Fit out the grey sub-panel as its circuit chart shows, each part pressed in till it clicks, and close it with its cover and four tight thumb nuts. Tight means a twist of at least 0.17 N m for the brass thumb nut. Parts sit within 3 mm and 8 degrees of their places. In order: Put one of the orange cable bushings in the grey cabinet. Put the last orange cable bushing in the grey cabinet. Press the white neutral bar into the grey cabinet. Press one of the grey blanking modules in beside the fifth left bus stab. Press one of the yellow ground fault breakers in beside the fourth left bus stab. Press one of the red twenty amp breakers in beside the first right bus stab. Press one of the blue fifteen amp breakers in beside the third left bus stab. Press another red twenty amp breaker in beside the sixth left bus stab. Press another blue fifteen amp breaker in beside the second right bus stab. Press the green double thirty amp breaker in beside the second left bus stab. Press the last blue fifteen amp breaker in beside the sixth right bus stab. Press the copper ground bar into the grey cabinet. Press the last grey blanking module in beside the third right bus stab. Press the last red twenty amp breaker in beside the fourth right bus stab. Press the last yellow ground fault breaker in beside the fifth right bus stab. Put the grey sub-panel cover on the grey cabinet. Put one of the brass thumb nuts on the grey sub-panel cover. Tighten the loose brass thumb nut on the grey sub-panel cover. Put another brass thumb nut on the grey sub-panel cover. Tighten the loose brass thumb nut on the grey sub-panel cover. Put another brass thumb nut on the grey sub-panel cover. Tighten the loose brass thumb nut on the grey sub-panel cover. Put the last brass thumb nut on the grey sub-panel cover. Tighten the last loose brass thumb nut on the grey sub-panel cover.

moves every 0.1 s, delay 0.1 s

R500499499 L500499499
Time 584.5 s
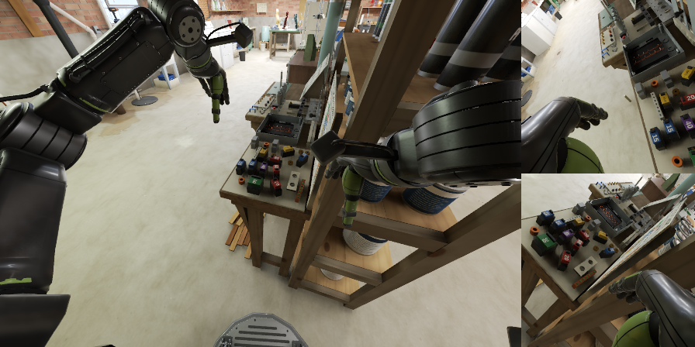C543 R544566305500600500505500600096t515488623i521606624m504606625r487607622l472604602e617537285 L479549368500600499495499400096t515512623i521394624m504394625r487393622l472396602e420535307 E503544

B500502500
B502507498
B503513496
B505520495
B507527494
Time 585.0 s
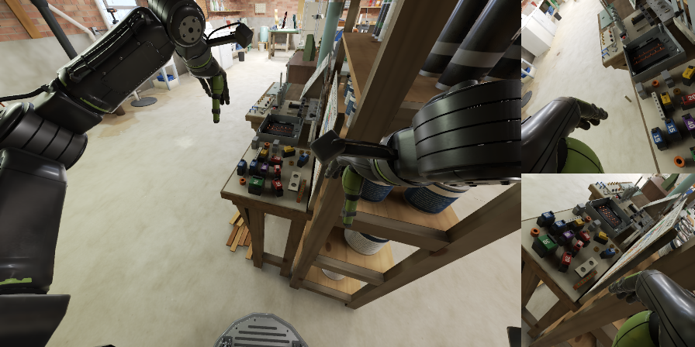C543 R544566306499600500505500600096t515488623i521606624m504606625r487607622l472604602e617537285 L479549368500600499495499400096t515512623i521394624m504394625r487393622l472396602e419535307 E503544

B508534492
B509539490
B511544489
B513549488
B514554487
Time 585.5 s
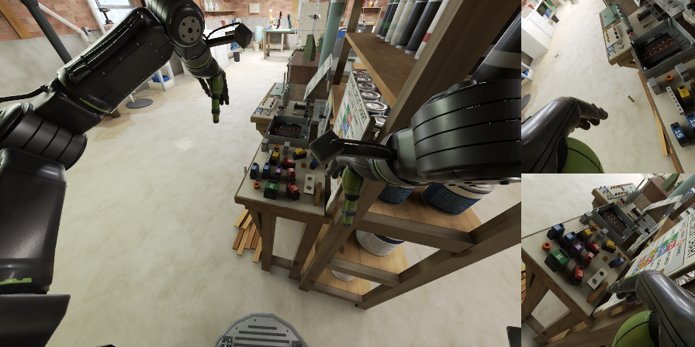C543 R544566306500600500505500600096t515488623i521606624m504606625r487607622l472604602e619537285 L479549368500600499495499400096t515512623i521394624m504394625r487393622l472396602e421535306 E503544

B514558486
B515560486
B516563485
B516565484
B517566483
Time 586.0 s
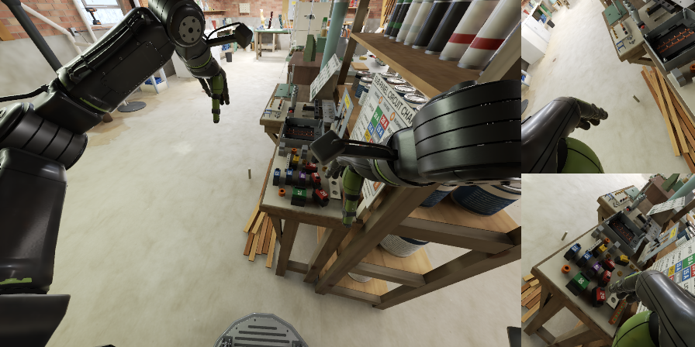C543 R544566306500600500505500600096t515488623i521606624m504606625r487607622l472604602e620537285 L479549368500600499495499400096t515512623i521394624m504394625r487393622l472396602e423535306 E503544

B517566483
B517567484
R499499499 L499499499 B516566484
B516565484
B516562485
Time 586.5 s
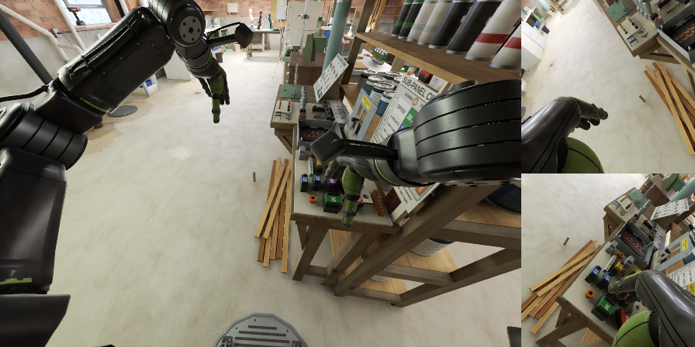C543 R544566306500600500505500600096t515488623i521606624m504606625r487607622l472604602e621537285 L479549368500600499495499400096t515512623i521394624m504394625r487393622l472396602e423535305 E503544

B515559486
B514555486
B513551487
B512546489
B510541490
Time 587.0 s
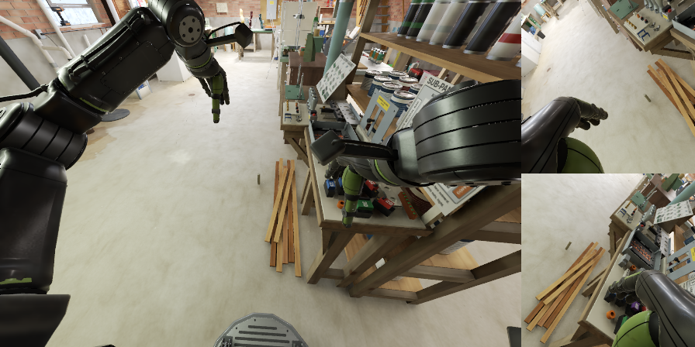C543 R544566305500600500505500600096t515488623i521606624m504606625r487607622l472604602e620537285 L479549368500600499495499400096t515512623i521394624m504394625r487393622l472396602e422535306 E503544

B508535491
B507529493
B506523495
B504517496
B502510497
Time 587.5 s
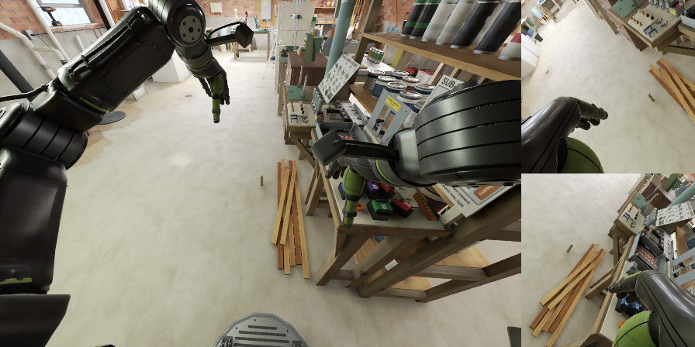C543 R544566305500600500505500600096t515488623i521606624m504606625r487607622l472604602e619537285 L479549368500600499495499400096t515512623i521394624m504394625r487393622l472396602e421535306 E503544

B501505499
B503504498
B508507495
B513512492
B518518489
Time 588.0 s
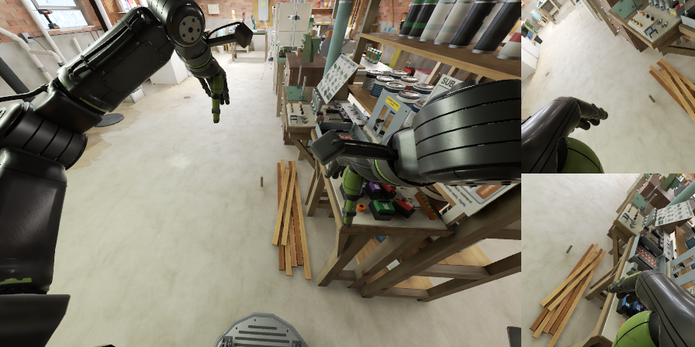C543 R544566306499600500505500600096t515488623i521606624m504606625r487607622l472604602e617537286 L479549368500600500495500400096t515512623i521394624m504394625r487393622l472396602e419535307 E503544

B523523486
B528528484
B532532481
B535535478
B539539476
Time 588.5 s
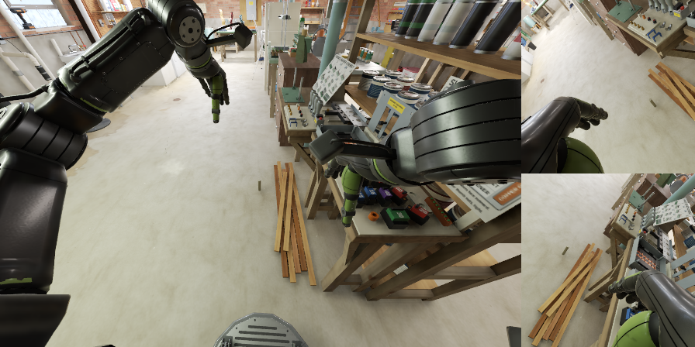C543 R544566306500600500505500600096t515488623i521606624m504606625r487607622l472604602e618537285 L479549368500600499495499400096t515512623i521394624m504394625r487393622l472396602e421535305 E503544

B543542475
B545544473
B547546472
B549549470
B550549470
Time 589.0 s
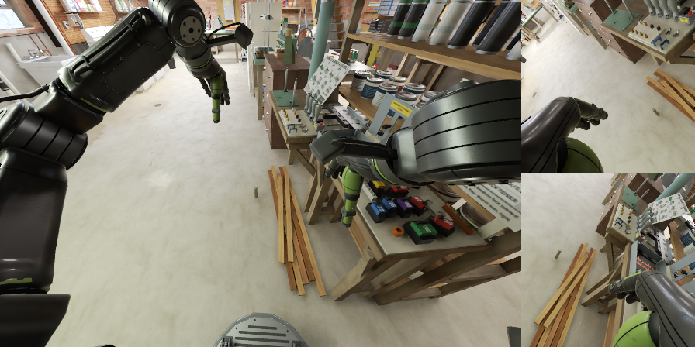C543 R544566306500600500505500600096t515488623i521606624m504606625r487607622l472604602e619537284 L479549368500600499495499400096t515512623i521394624m504394625r487393622l472396602e421535304 E503544

B551549470
B551550470
B551550469
B549548470
B548546471
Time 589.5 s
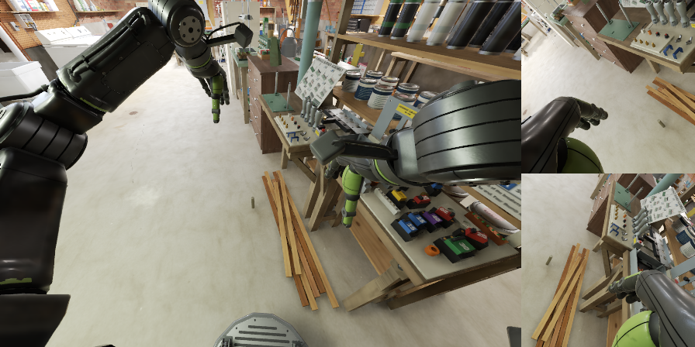C543 R544566306500600500505500600096t515488623i521606624m504606625r487607622l472604602e619537284 L479549368500600499495499400096t515512623i521394624m504394625r487393622l472396602e422535303 E503544

B546544473
B543542474
B539539476
B536536478
B532532481
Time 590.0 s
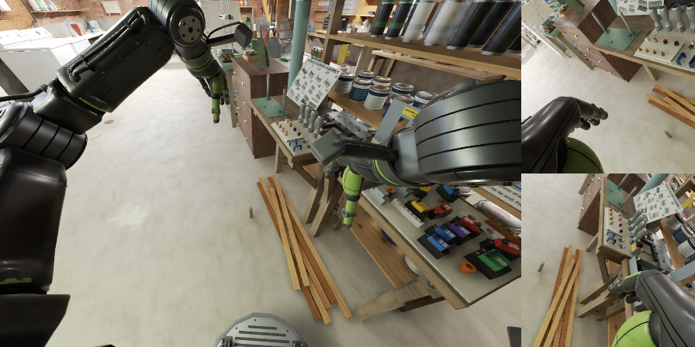C543 R544566305500600500505500600096t515488623i521606624m504606625r487607622l472604602e619537283 L479549368500600499495499400096t515512623i521394624m504394625r487393622l472396602e421535304 E503544

B528529483
B524524486
B519519489
B514514491
B508509494
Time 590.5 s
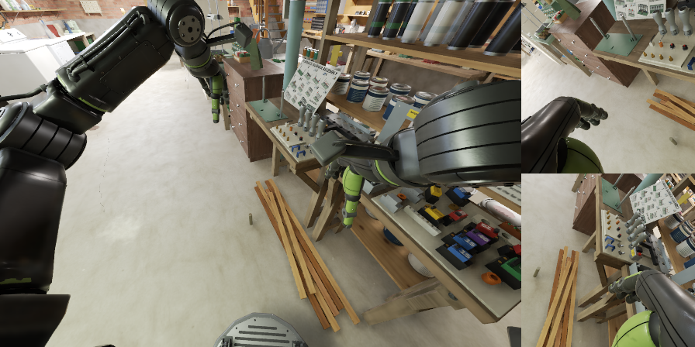C544 R544566305500600500505500600096t515488623i521606624m504606625r487607622l472604602e618537284 L479549368500600499495499400096t515512623i521394624m504394625r487393622l472396602e421535305 E503544

B503504498
B504502498
B510504494
B517507490
B524510486
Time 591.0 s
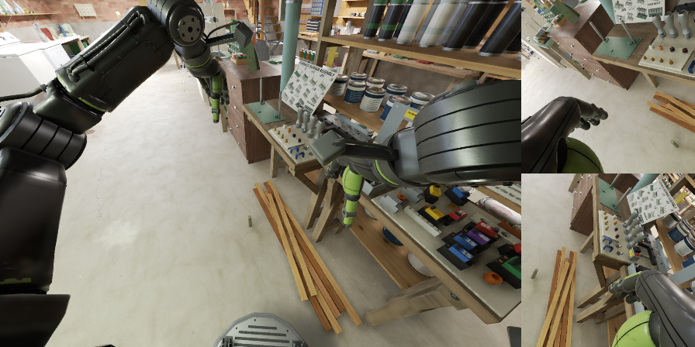C543 R544565306499600500505500600096t515488623i521606624m504606625r487607622l472604602e617537286 L479548368500600500495500400096t515512623i521394624m504394625r487393622l472396602e419535307 E503544

B532514481
B539517477
B544519474
B548520472
B551521470
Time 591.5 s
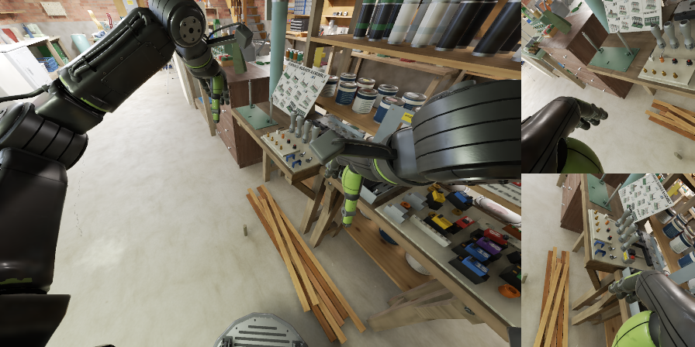C543 R544566306500600500505500600096t515488623i521606624m504606625r487607622l472604602e618537284 L479549368500600499495499400096t515512623i521394624m504394625r487393622l472396602e420535304 E503544

B555522467
B557523466
B557524467
B556524467
B555523467
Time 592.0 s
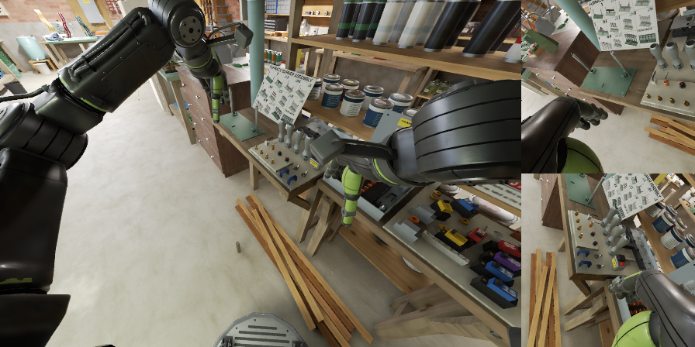C543 R544566306500600500505500600096t515488623i521606624m504606625r487607622l472604602e618537283 L479549368500600499495499400096t515512623i521394624m504394625r487393622l472396602e420535302 E503544

B553522469
B550521471
B546519473
B540517476
B534514480
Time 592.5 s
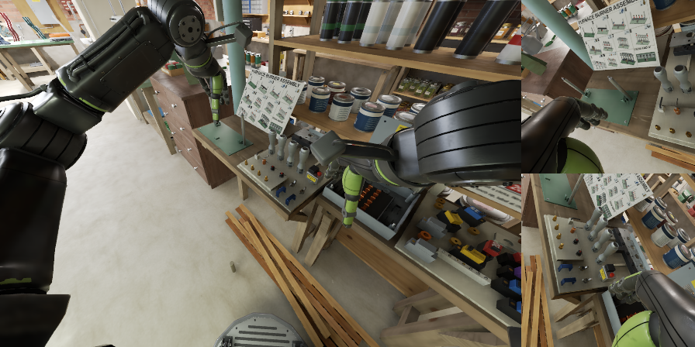C544 R544566305500600500505500600096t515488623i521606624m504606625r487607622l472604602e618537283 L479549368500600499495499400096t515512623i521394624m504394625r487393622l472396602e420535303 E503544

B527512483
B521509487
B514506492
B506503497
hold
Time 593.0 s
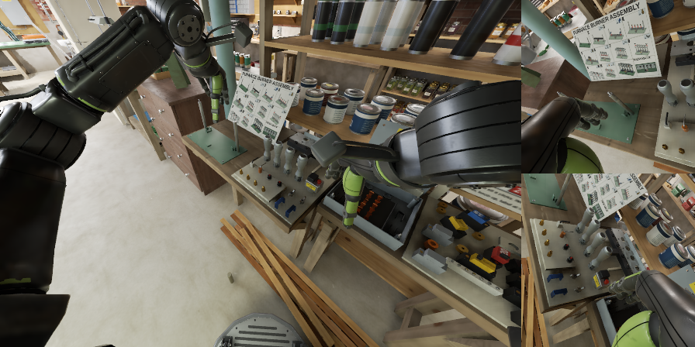C544 R544566305500600500505500600096t515488623i521606624m504606625r487607622l472604602e618536284 L479549367500600499495499400096t515512623i521394624m504394625r487393622l472396602e420535305 E503544

hold
hold
hold
hold
hold
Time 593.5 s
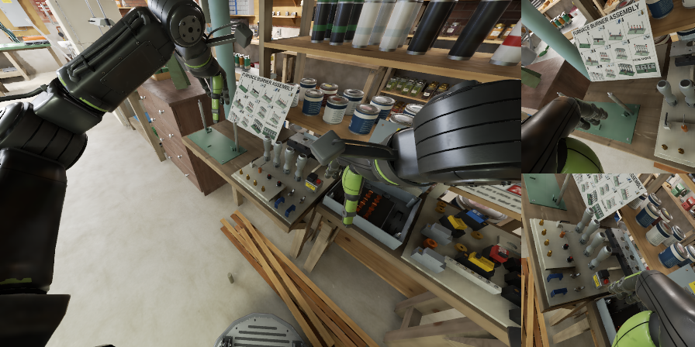C543 R544566306500600500505500600096t515488623i521606624m504606625r487607622l472604602e617537285 L479549368500600499495499400096t515512623i521394624m504394625r487393622l472396602e420535307 E503544

hold
hold
hold
L500499499
R500503499e500505500 L500503499e501504500
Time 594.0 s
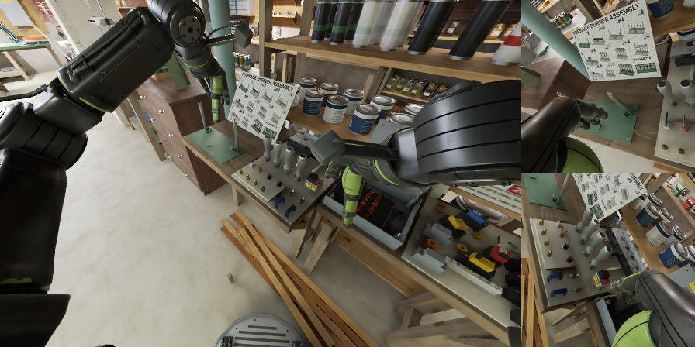C543 R544566305500600500505500600096t515488623i521606624m504606625r487607622l472604602e617537285 L479549368500600499495499400096t515512623i521394624m504394625r487393622l472396602e420535307 E503544

R500511499e500512500 L500511499e501512500
R500516499e500518500 L499516499e501518500
R499516499e500518500 L499516499e501518500
R499511499e500513500 L500510499e501511501
L500503499e501504501
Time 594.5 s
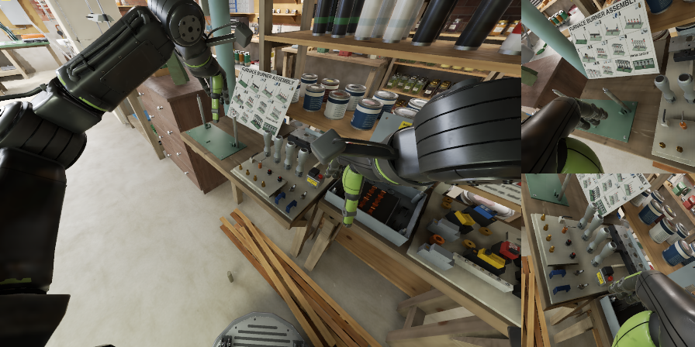C543 R544565306500600500505500600096t515488623i521606624m504606625r487607622l472604602e617536285 L479549368500600499495499400096t515512623i521394624m504394625r487393622l472396602e420534307 E503544

R500499499
hold
hold
hold
E495500
E477499
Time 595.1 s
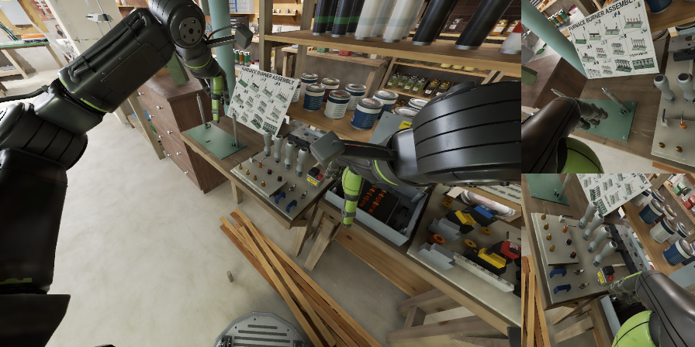C543 R544566306500600500505500600096t515488623i521606624m504606625r487607622l472604602e617537286 L479549368500600499495499400096t515512623i521394624m504394625r487393622l472396602e419535307 E503544

E447497
E413495
E384493
E364492
E357492
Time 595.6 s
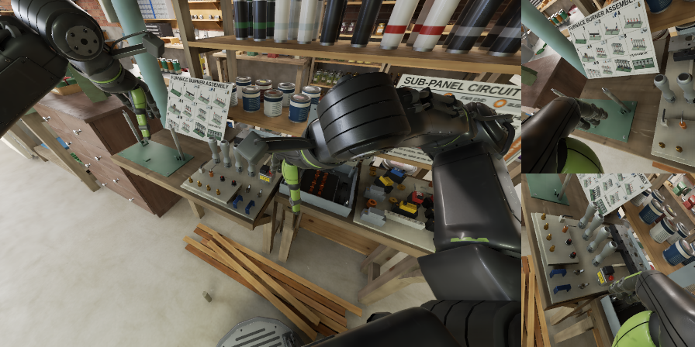C542 R512566314500600500466500594096t515488623i521606624m504606625r487607622l472604602e587537323 L428550347500600499534499406096t515512623i521394624m504394625r487393622l472396602e396536268 E480542

E362492
E379493
E408495
E444497
hold
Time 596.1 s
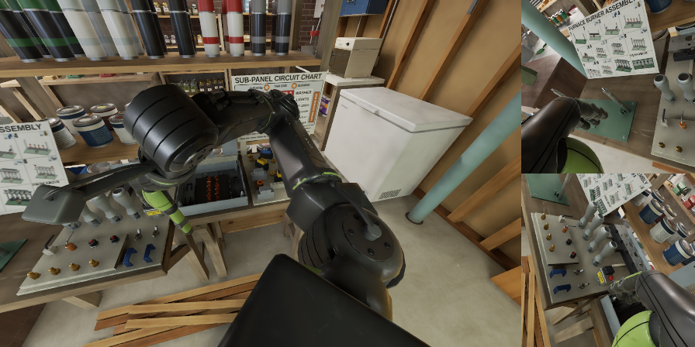C540 R458567299500600500415500553096t515488623i521606624m504606625r487607622l472604602e512538352 L372551273501600500584499447096t515512623i521394624m504394625r487393622l472396602e396537191 E442540

hold
hold
hold
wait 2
R510499509e521499506
R521498521500499500500
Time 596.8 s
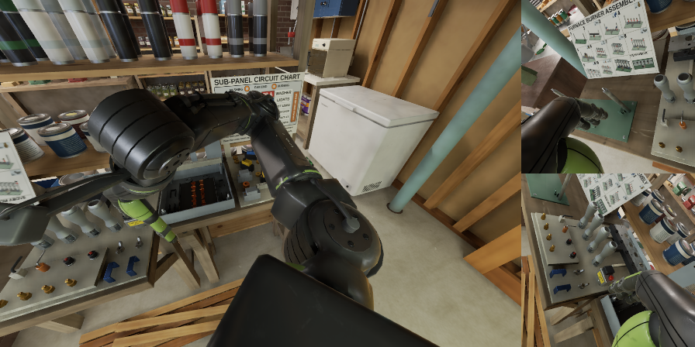C540 R454567296500600500412500548096t515488623i521606624m504606625r487607622l472604602e505538353 L369551265501600500588499452096t515512623i521394624m504394625r487393622l472396602e398537184 E439540

R534496536500498500500
R543494546500497500500
R546495549500497500500
R547496547500497500500
R547496547500497500500
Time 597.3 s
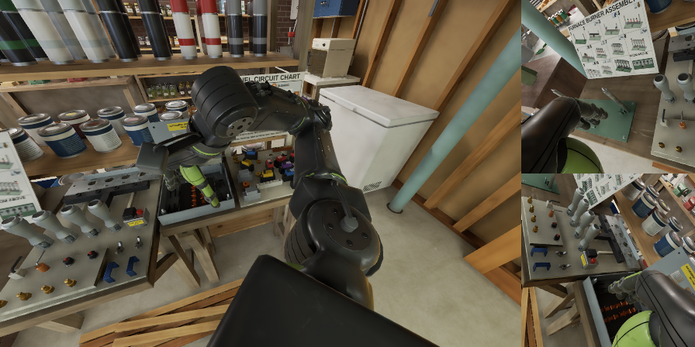C540 R472565316500600499411500545096t515488623i521606624m504606625r487607622l472604602e544546356 L369551265501600500588499452096t515512623i521394624m504394625r487393622l472396602e398537184 E439540

R547495549501496499500
R548493551501496499500
R550493553500497500500
R550494553500497500500
R550494554501496500500
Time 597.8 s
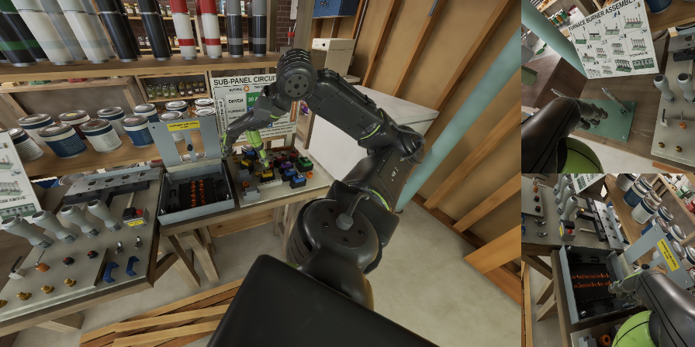C540 R498563345500600499408501539096t515488623i521606624m504606625r487607622l472604602e586552333 L369551265501600500588499452096t515512623i521394624m504394625r487393622l472396602e398537185 E439540

R550494554501496500500
R550494554501496500500
R550493554502496500500e497502504 L500499498
R550493554502496500500
R548494552501497500500
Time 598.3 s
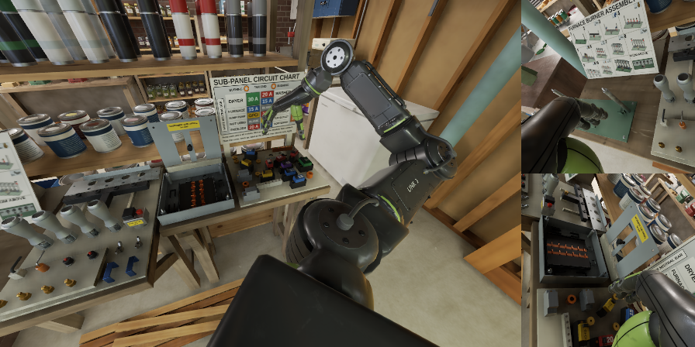C540 R529560379499600499405499533096t515488623i521606624m504606625r487607622l472604602e591554327 L369550265501600500588499452096t515512623i521394624m504394625r487393622l472396602e398537184 E439540

R544494549501497499500
R535495540501497499500
R523496527501498499500
R511497514
R503498504501499499500
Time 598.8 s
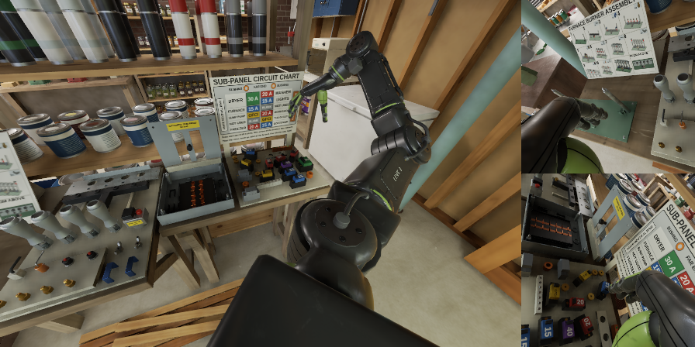C540 R548559399499600499404499529096t515488623i521606624m504606625r487607622l472604602e584551334 L369550264501600500588499452096t515512623i521394624m504394625r487393622l472396602e398537184 E439540

hold
hold
hold
hold
R499498498
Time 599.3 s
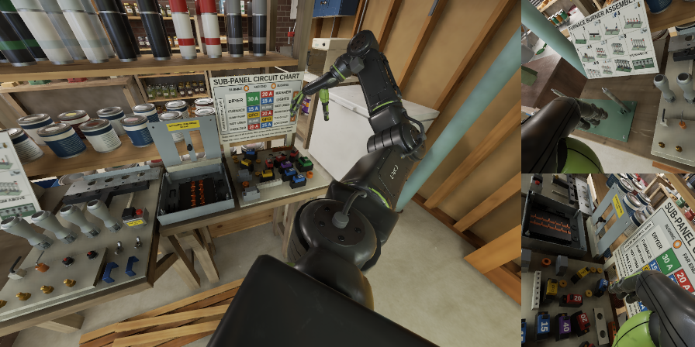C540 R549559401500600500404500528096t515488623i521606624m504606625r487607622l472604602e583550335 L369550264501600500588499452096t515512623i521394624m504394625r487393622l472396602e398537184 E439540

R499497497
hold
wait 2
Rm500498500
Ri498500500m500481499r500489501l500498501
Ri496500500m500456485r500458494l502476507
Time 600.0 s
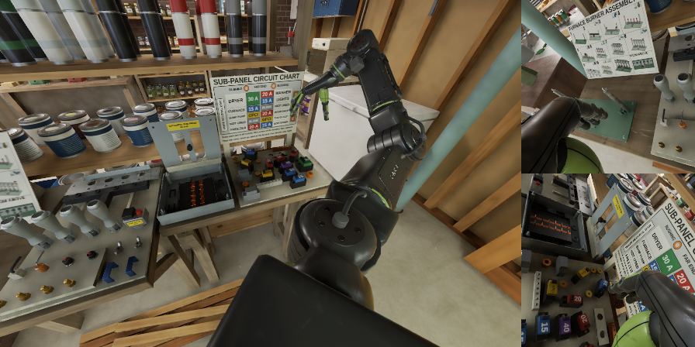C540 R549558400500600500404500528096t515488623i521606624m504604625r487606622l472604602e583550335 L369550265501600500588499452096t515512623i521394624m504394625r487393622l472396602e398537184 E439540

Ri495500500m502446462r502437467l506446496
Rm502460457r503451448l507440468
Ri498500500m502483470l505463455
Rl501490466
Rm500499494l500500486
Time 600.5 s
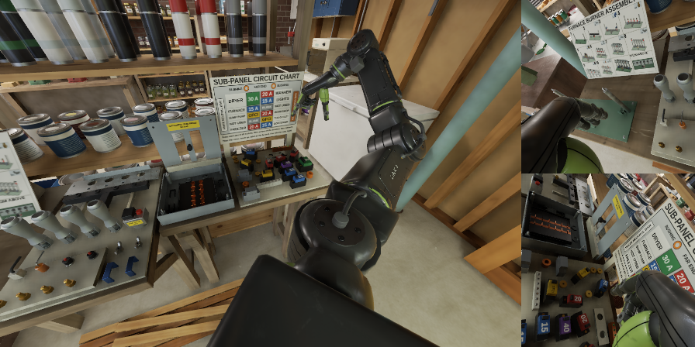C540 R549558400500600500404500528071t515488623i516605624m506544580r490540572l479538570e583550335 L369550265501600500588499452096t515512623i521394624m504394625r487393622l472396602e398537184 E439540

Rt500501500i500499500m500500495r500500495l500501494
R494503496t500512501i500489501
R486509493501500499500t500515501i500487501
R475518488502500499500t500515501i500485501
R464527483503499499500t500513500i500486500
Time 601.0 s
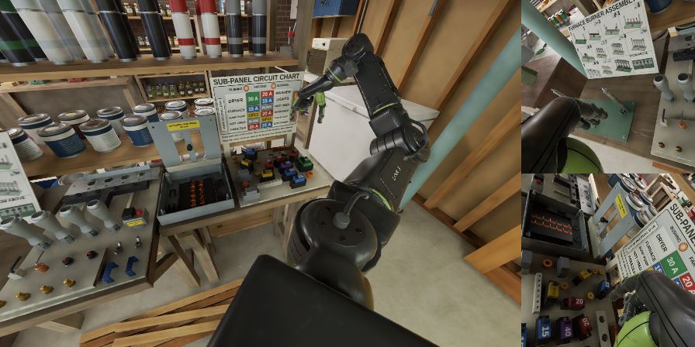C540 R544562399501600501404500528053t515501624i515593625m506543574r490540566l479539560e585551334 L369550264501600500588499452096t515512623i521394624m504394625r487393622l472396602e398537184 E439540

R457532480503499499500t500514500i500487500
R454535479503499500500t500513500i500488500
R452536479504499500500t500506500i500497500
R453535480504499499500t500507499i500492499m500500499r500500499l500500499
R453536480503499499500t500502500i500496500m500500501r500501500
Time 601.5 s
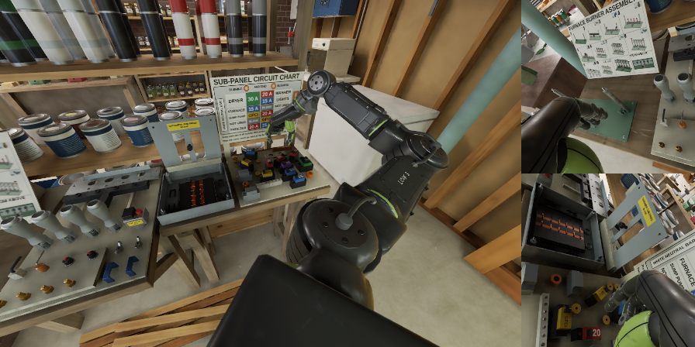C540 R520580389503600508403501525028t515517624i515577625m506543574r490540566l479539560e590554328 L369550265501600500588499452096t515512623i521394624m504394625r487393622l472396602e398537184 E439540

R452536479503499500500t500502500m500500501e493501508 Le500500501
R454535480504499500500t500506499i500494499m500501500r500500499e489501511
R456532481504499500500t501519496i502482496m500500497r500500497l501500498
R465526484503499500500t500504500i500496500m500500499r500499500l501500500
R476518489502499500500t500494501i499507501m500500501r500500501l500500501
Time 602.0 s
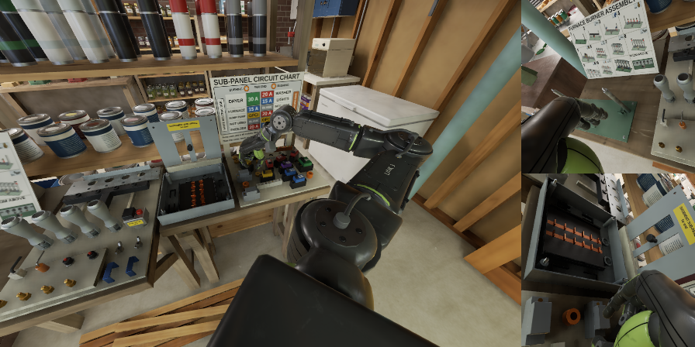C540 R496600378504599513403501523007t516531622i517562623m506543572r490540564l479539558e586554333 L369551265501600500588499452096t515512623i521394624m504394625r487393622l472396602e398537184 E439540

R487509494i498511502
Rl500500501
R500499498
R501499499501500500500
R500499499
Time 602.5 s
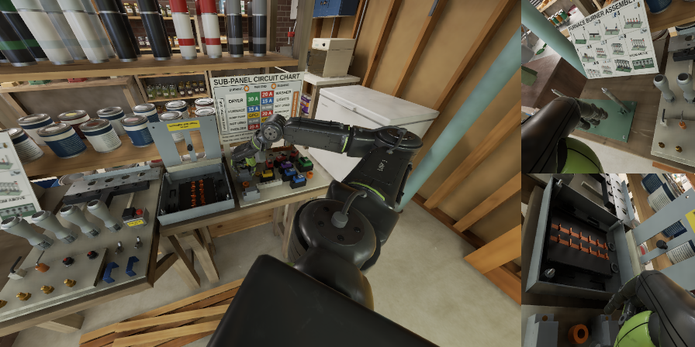C540 R491604376504599515402500522022t515521624i515572625m506544574r490540566l479539560e583553336 L369551265501600500588499452096t515512623i521394624m504394625r487393622l472396602e398537184 E439540

hold
hold
R500504499
R500514499
R499524501
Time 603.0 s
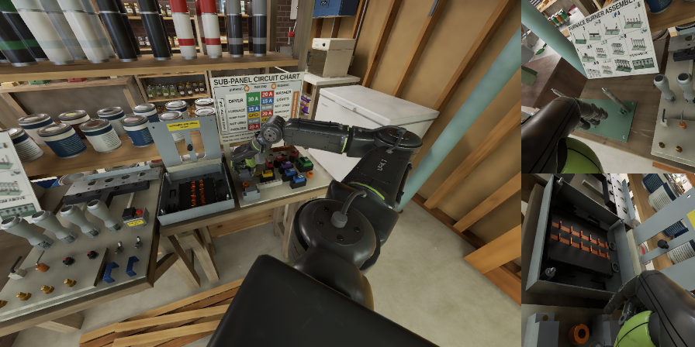C540 R491606376504599515402500522022t515521624i515572625m506544574r490540566l479539560e583553336 L369551265501600500588499452096t515512623i521394624m504394625r487393622l472396602e398537184 E439540

R500531503
R501529503
R501522502t500501500i500499500
R500512501t500512500i501489500
hold
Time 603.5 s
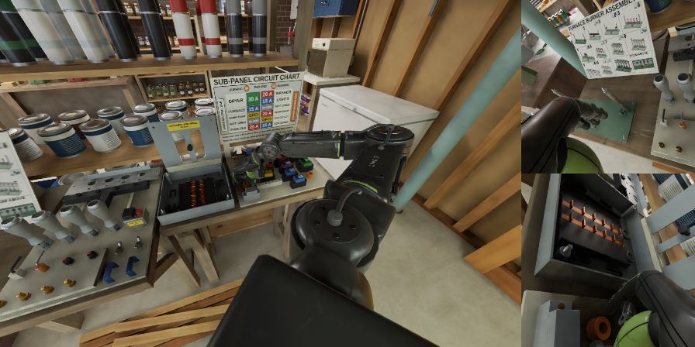C540 R491620378504599515402501522021t515522624i515571625m506544574r490540566l479539560e581552338 L369551265501600500588499452096t515512623i521394624m504394625r487393622l472396602e398537184 E439540

R500499499t500502500i500497500
Rt500504499i500495498m500500499r500500499l500500499
Rt501511497i501488496m500500497r500500497l500500497
Rt501516495i502484495l501500497
Rm500500497r500500497
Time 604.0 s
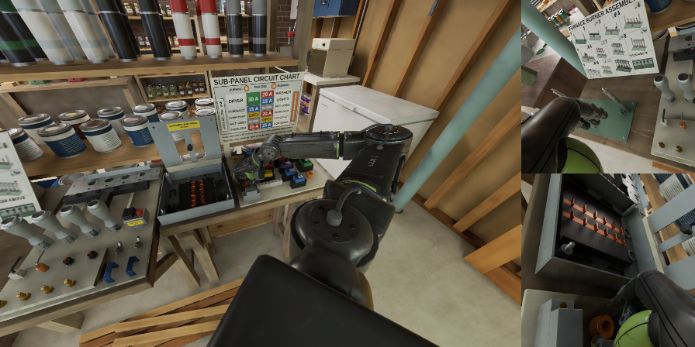C540 R491621378504599515402500522011t515528624i515564625m506544572r490540564l479539558e580552338 L369551265501600500588499452096t515512623i521394624m504394625r487393622l472396602e398537184 E439540

Rt502517495i503485495m500500497r500500497l501501498
Rm500500497l500500498
Rm500500497r500500497l500500498
Rm500500497r500500497l500500498
hold
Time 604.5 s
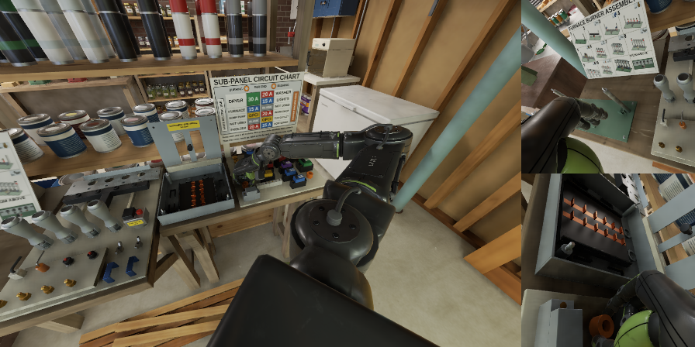C540 R491621378504599515402500522010t515529624i516564625m506544568r491540560l479539554e580552338 L369551265501600500588499452096t515512623i521394624m504394625r487393622l472396602e398537184 E439540

Rm500500497r499501498l500501498
R501498499
hold
R501499499m500501498r500501499l500501499
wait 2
R501492497r500501499l500501499
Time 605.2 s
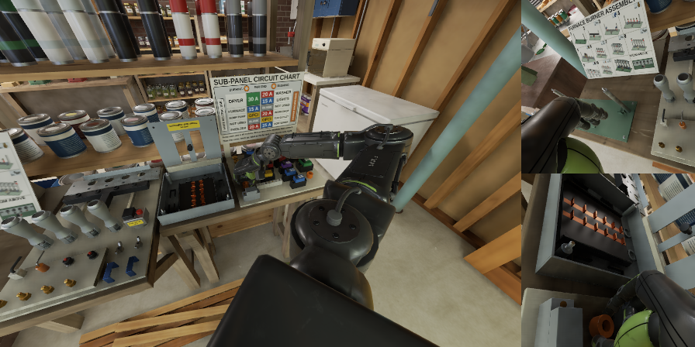C540 R491621378504599515402500522011t515529624i516564625m506545563r490542557l478541551e580552338 L369551265501600500588499452096t515512623i521394624m504394625r487393622l472396602e398537184 E439540

R500483496e504502497
R499469493500496500500e505504495
R497457492500492500500e503504498
R486455499500491500500
R471461507500490500500
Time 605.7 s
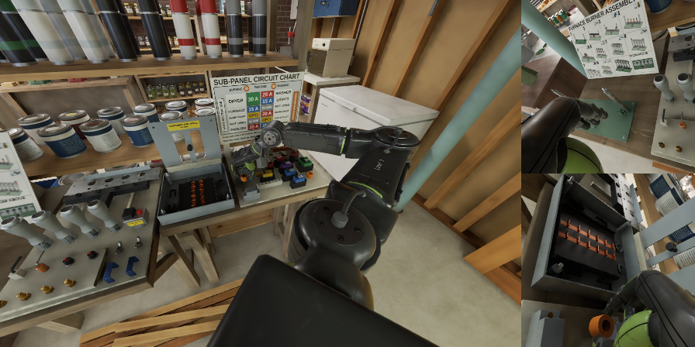C540 R490606376502599516401500515011t515529624i516564625m506545563r490542556l478542551e582553337 L369551265501600500588499452096t515512623i521394624m504394625r487393622l472396602e398537184 E439540

R456475516499489500500
R447489523499490500500
R444497526500490500500
R445500526501490501500
R446505525501490501500
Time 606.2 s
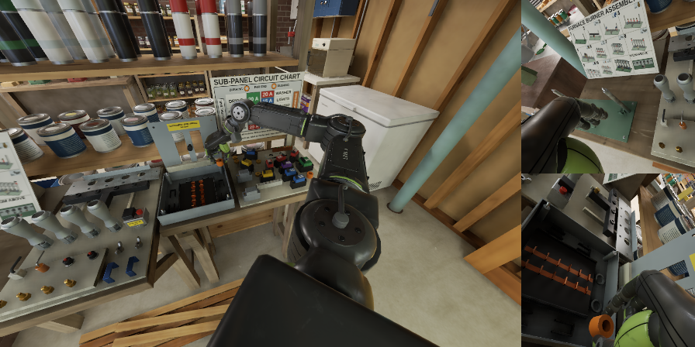C540 R464598388500599515400501495011t515529624i516564625m506545563r490542556l478542551e560553351 L369551265501600500588499452096t515512623i521394624m504394625r487393622l472396602e398537184 E439540

R451513523501490501500
R468529515501490501500
R488543506501492501500e479512502
R499539502501494501500e491510500
R502524500501496501500t503516495r500501500
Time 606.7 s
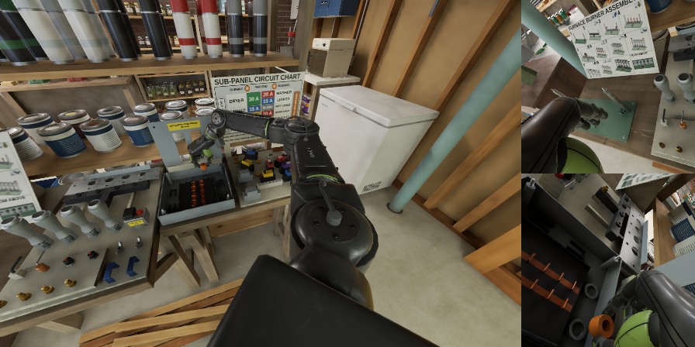C540 R447613396497599515402501478011t515529624i516564625m506545563r490542556l478542551e535556357 L370551264501600500588499452096t515512623i521394624m504394625r487393622l472396602e399537184 E439540

R501511498
hold
R500499499
hold
R501499499
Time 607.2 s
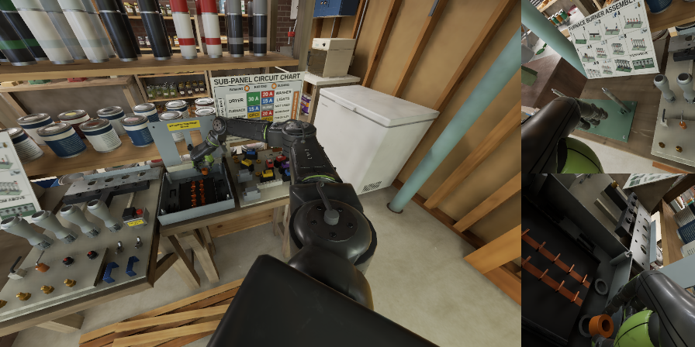C540 R446617397496599515403500475011t516529624i516564625m506545563r490543556l478542551e533558357 L369550264501600500588499452096t515512623i521394624m504394625r487393622l472396602e398537184 E439540

R499503497503500499500
R498507495506500499500
R498506496
R500503498
R500501498
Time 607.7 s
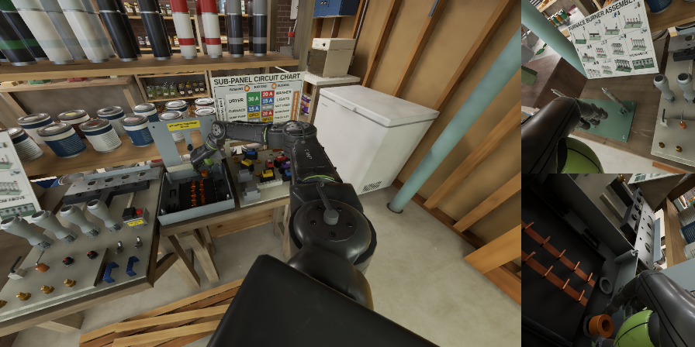C540 R446620396497598520403502475011t516529624i516564625m506545563r490543556l478542551e534558357 L369550264501600500588499452096t515512623i521394624m504394625r487393622l472396602e398537184 E439540

R500501498
R500501499
R500502499
hold
hold
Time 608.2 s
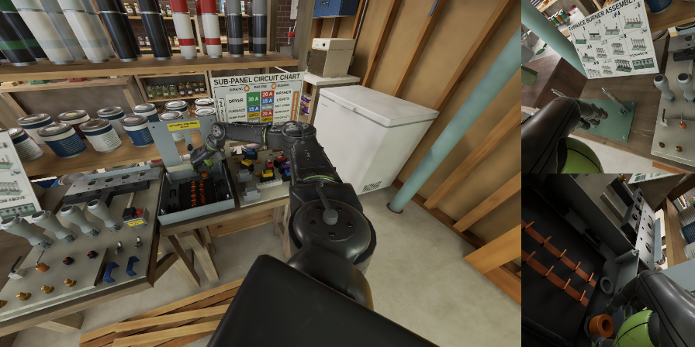C540 R445621396497598520403502475011t516529624i516564625m506545563r490543556l478542551e533559357 L369550265501600500588499452096t515512623i521394624m504394625r487393622l472396602e398537184 E439540

R501500499499500499500
R501497498498500499500
R501497498498500499500
R501496498
hold
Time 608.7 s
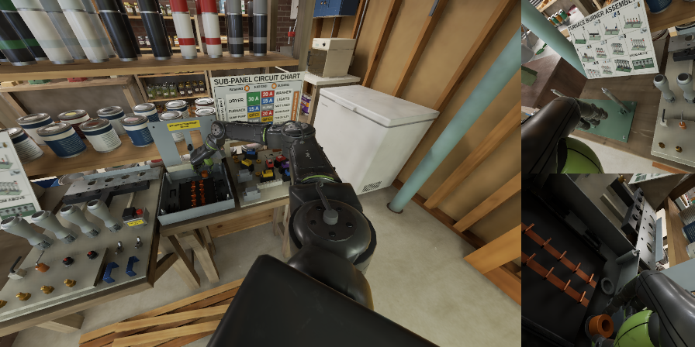C540 R446620395498598518403503475011t516529624i516564625m506545563r490543556l478542551e533559357 L369551265501600500588499452096t515512623i521394624m504394625r487393622l472396602e398537184 E439540

hold
hold
hold
R500499499501500500500
R500499498502500500500
R500500498
